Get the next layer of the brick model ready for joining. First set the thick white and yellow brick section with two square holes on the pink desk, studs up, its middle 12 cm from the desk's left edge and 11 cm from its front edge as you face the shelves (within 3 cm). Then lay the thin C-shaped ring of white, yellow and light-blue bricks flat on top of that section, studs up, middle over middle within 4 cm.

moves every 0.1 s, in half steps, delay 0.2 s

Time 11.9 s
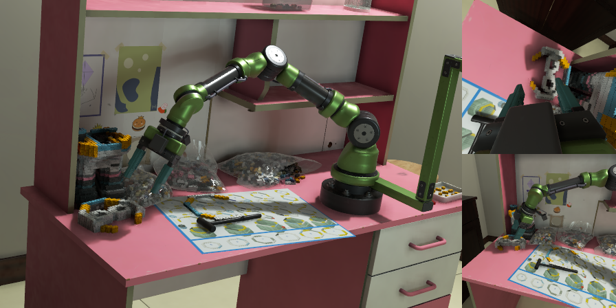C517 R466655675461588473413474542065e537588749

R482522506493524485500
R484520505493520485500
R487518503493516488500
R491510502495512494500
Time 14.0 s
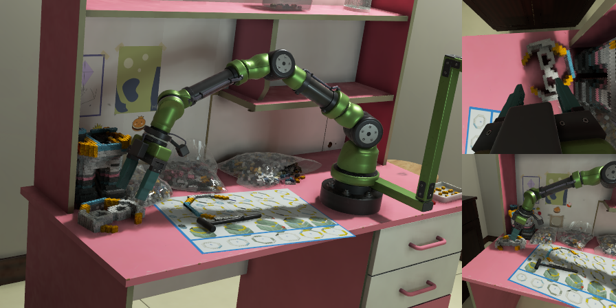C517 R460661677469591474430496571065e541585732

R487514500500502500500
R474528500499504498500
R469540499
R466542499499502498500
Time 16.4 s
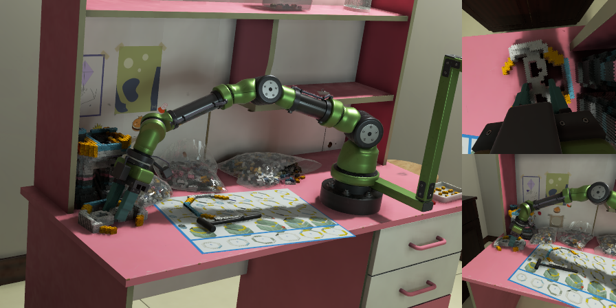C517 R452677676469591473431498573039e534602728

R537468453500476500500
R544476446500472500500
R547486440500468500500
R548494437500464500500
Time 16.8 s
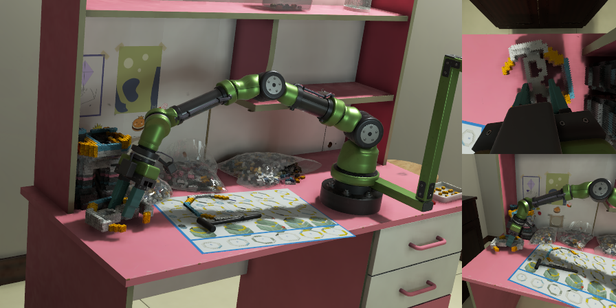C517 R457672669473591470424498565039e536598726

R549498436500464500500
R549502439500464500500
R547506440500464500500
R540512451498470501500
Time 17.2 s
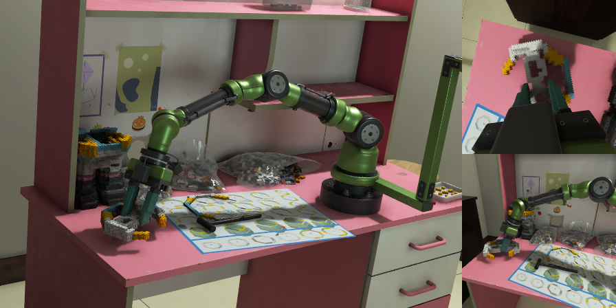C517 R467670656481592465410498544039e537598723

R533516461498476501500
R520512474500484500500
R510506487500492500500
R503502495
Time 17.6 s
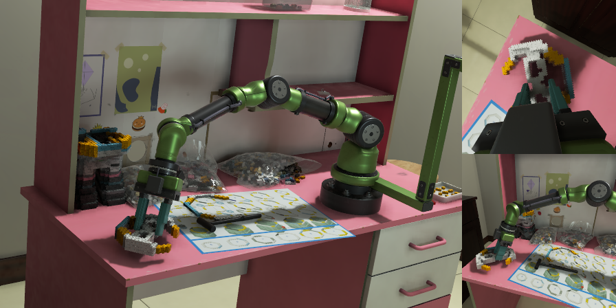C517 R476672645489591461403498523039e538601718

hold
hold
hold
R498506501500498500500
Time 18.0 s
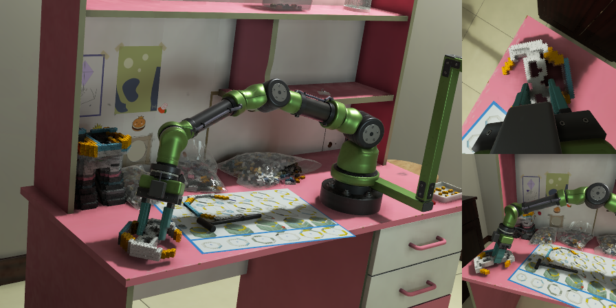C517 R477673643490591460402498519039e538602717

R500514503
R500516503
R500514503500500497500
R498510501
R500504500500500500500
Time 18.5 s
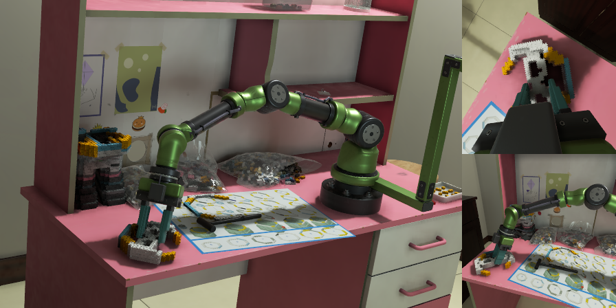C517 R477676644491591460402498518039e538603717

hold
hold
R500500500500500500517
hold
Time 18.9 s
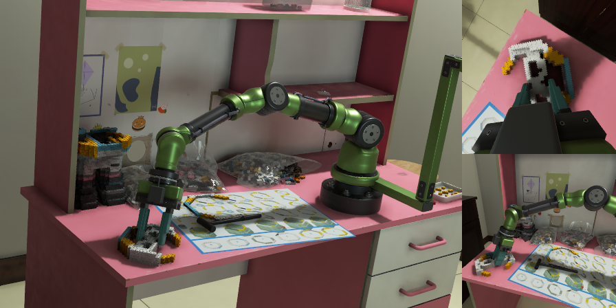C517 R477677644492591460402499518039e537604717

hold
hold
R500496500
R500476503
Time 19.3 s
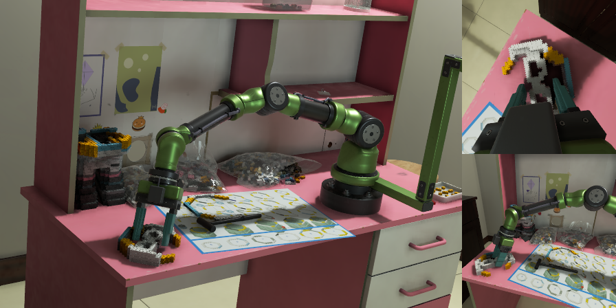C517 R477677644492591460402499518056e537604717

R502452509
R508436527500504500500
R515436549502512499500
R522458577502522499500
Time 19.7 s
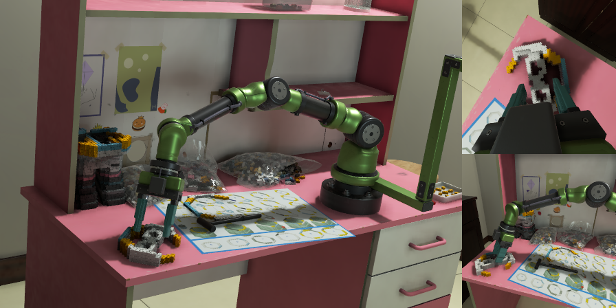C517 R477670645491591460402499518056e538601718

R529486599502530499500
R535502613503534498500
R536506614505534496500
R536506611502532496500
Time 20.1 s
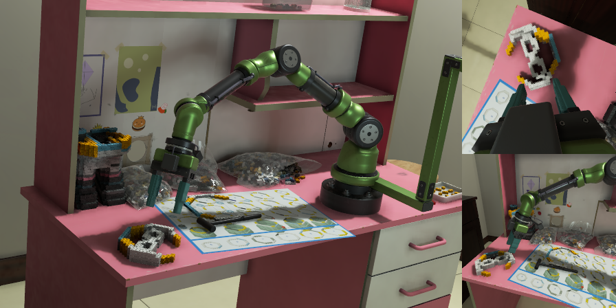C517 R482663663485592463407499536056e543582730

R536506611502532496500
R536506614503534498500
R535506613505534496500
R535506613503534495500
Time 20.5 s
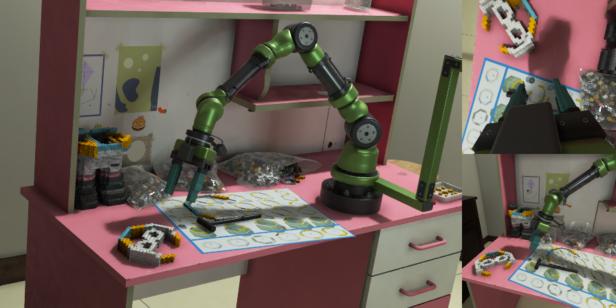C517 R490664687478593469418500557056e553568742

R535506613502532496500
R536506611503532498500
R534504605503532498500
R526502582503524498500
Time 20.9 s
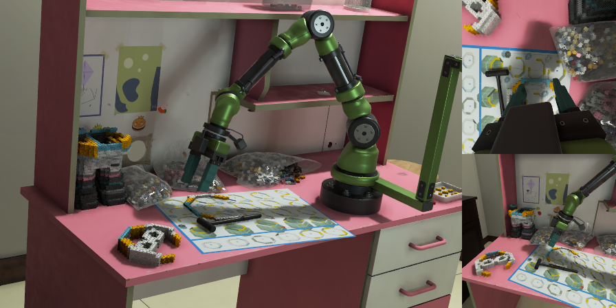C517 R498665711473593477435500576056e563560749

R517502555502516499500
R508502529502508499500
R503502513
hold
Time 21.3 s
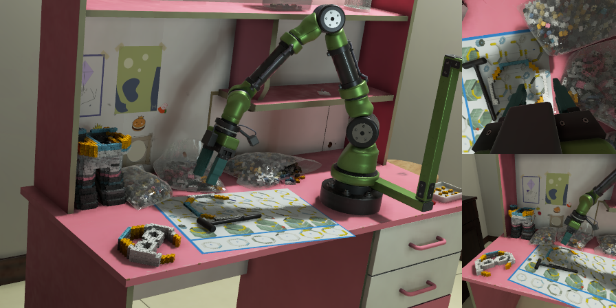C517 R503665726471594482448500585056e571555753

R500500500500500500500
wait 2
R492520499500502500472
R483538498
R483542498500502500500
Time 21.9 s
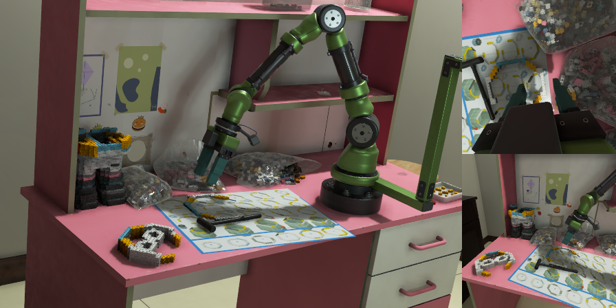C517 R503665727471594483449500586056e571555754

R490538500
R496532501
R499526498
R499516498
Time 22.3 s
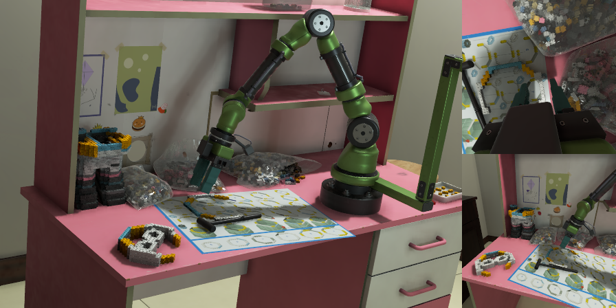C517 R500673727471594483450500586038e564559753

R500508500
hold
hold
hold
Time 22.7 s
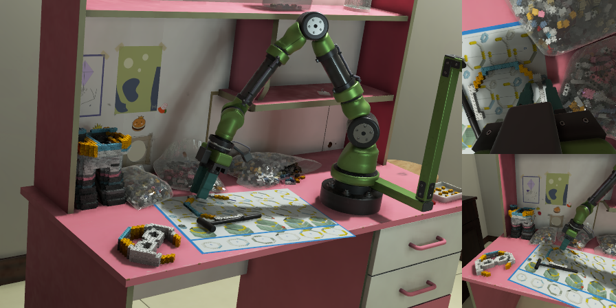C517 R500677727471594483450500586028e561561752

R500500500500500500472
hold
hold
hold
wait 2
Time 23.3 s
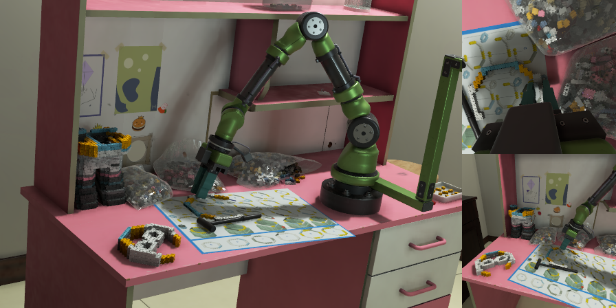C517 R500677727471594483450500586011e561561752

R499486498
R499464496
R492446481500504500500
R486444455499512498500
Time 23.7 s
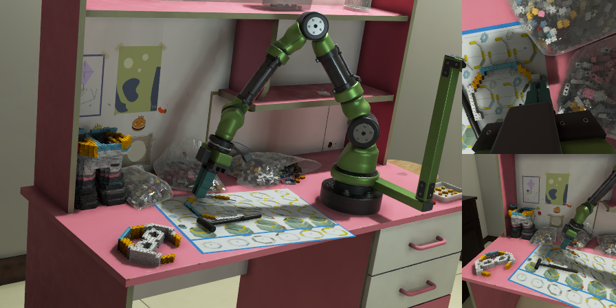C517 R500676727471594483450500586006e562561752

R479456428499522498500
R473476407500528500500
R469492395501532502500
R469498392500532500500
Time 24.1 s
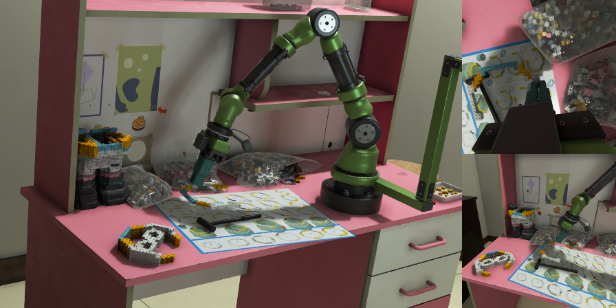C517 R497666718470594485457500591006e567558746

R469498392500532500500
R470498394498532501500e485540423
R470498394498534501500e484546424
R469498395500534500500
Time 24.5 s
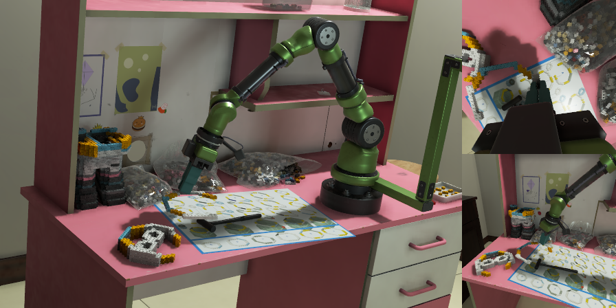C517 R490665696468594494480500598006e564563727

R470500399500530500500
R473506410498528501500
R479510425498524501500
R485512445498516501500
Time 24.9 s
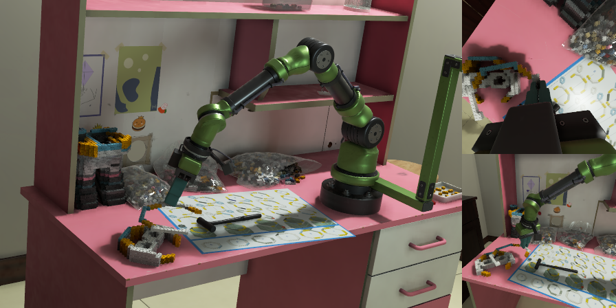C517 R483664674467594502504499600006e560575711

R490510467498510501500
R493506485
R497502492
R500500497500500500500
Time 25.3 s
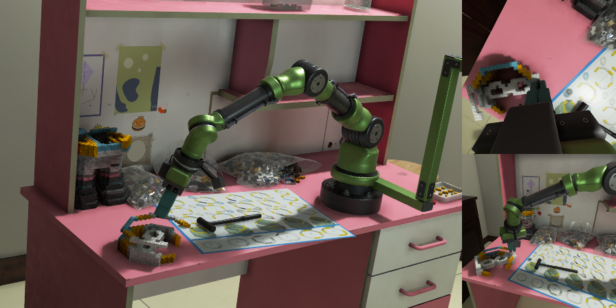C517 R480667662467594506518500598006e557586702

hold
hold
hold
R498506501
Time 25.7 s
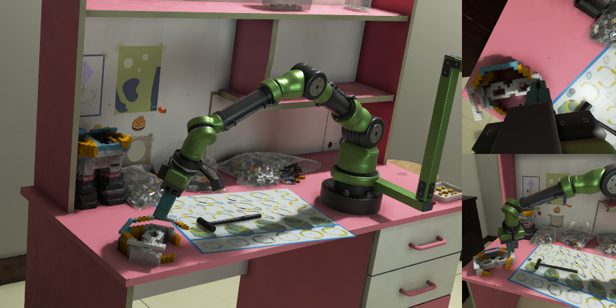C517 R480667661467594506518500598006e557587701

R498514501
R500518503501500502500
R501516502
R501510502
hold
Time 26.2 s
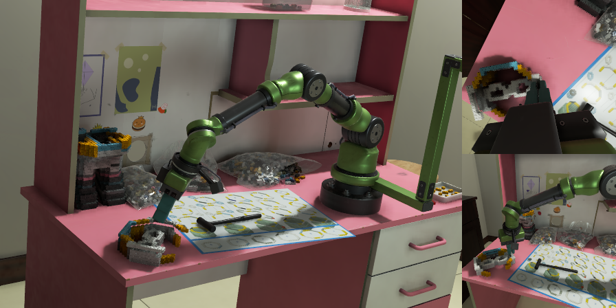C517 R479669661467594506518500598006e557588701

hold
R500502500500500500540
R500502500500500500540
R500502500500500500540
R500502500500500500540
R500502500500500500540
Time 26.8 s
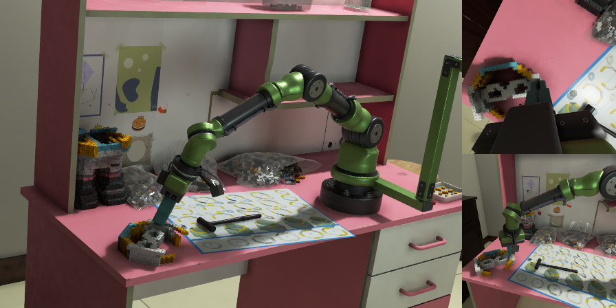C517 R480670661467594506518500598006e557588701

R500498500500500500538
hold
hold
hold
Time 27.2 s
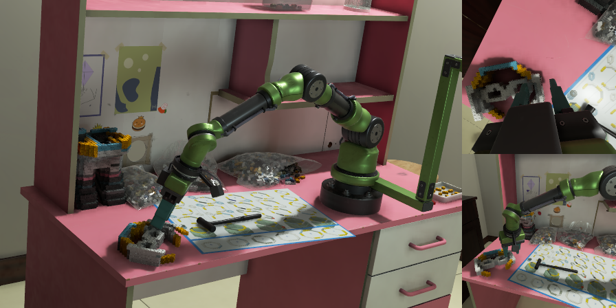C517 R480671661467594507518500598046e557588701

hold
R500490500
R501472502
R507454505500496500500
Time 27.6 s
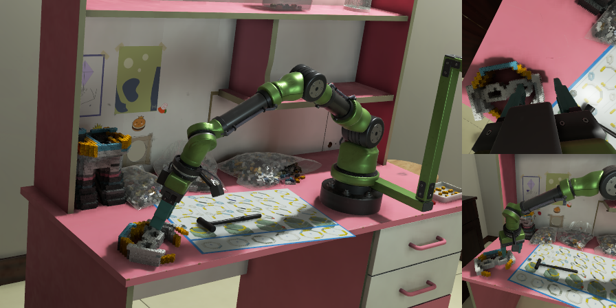C517 R480670661467594507518500598060e557588701

R516442510500490500500
R525440516500482500500
R532440521500474500500
R533448523500474500500
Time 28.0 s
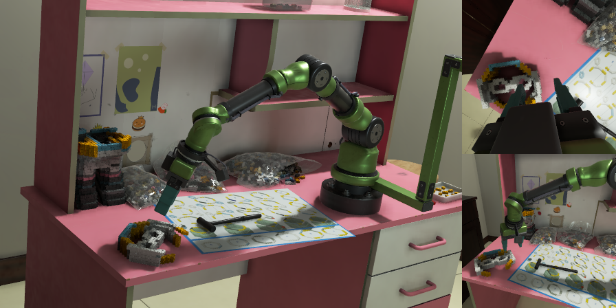C517 R482660663466594505513500599060e559582703

R525460519500480500500
R516476510500486500500
R507488505
hold
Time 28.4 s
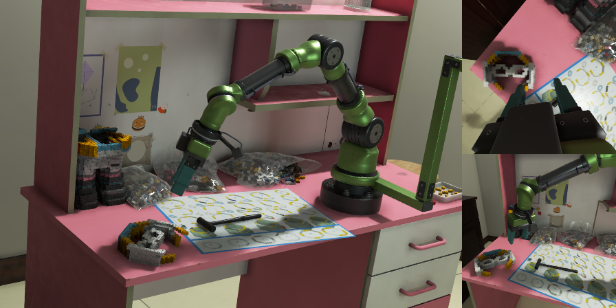C517 R488650667465594499496500600060e566570711

R501500502
hold
R500500500
hold
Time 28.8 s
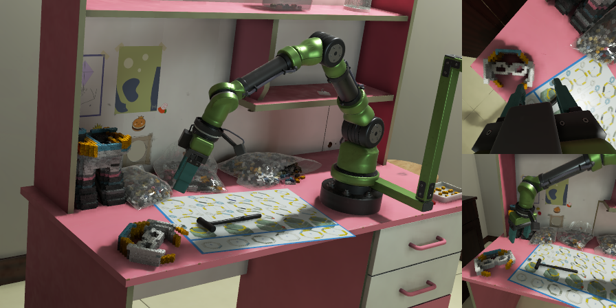C517 R489649667466594498494500600060e566569713

hold
hold
hold
hold
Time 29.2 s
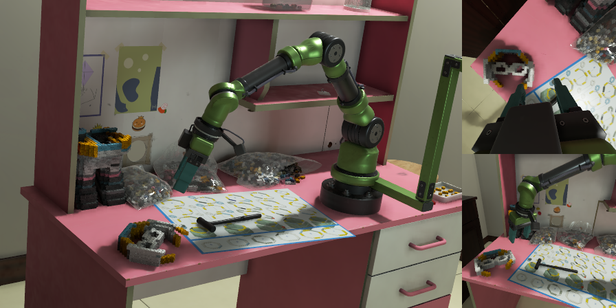C517 R489649667466594498495500600060e566569713

hold
hold
hold
hold
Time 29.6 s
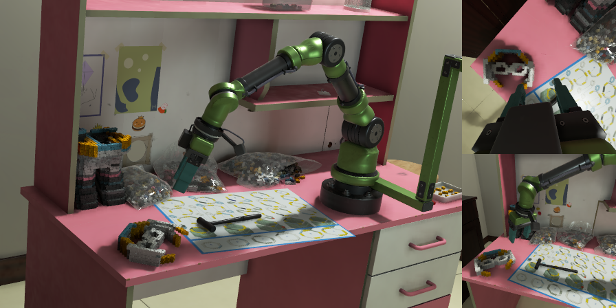C517 R489649667466594498495500600060e566569712

done
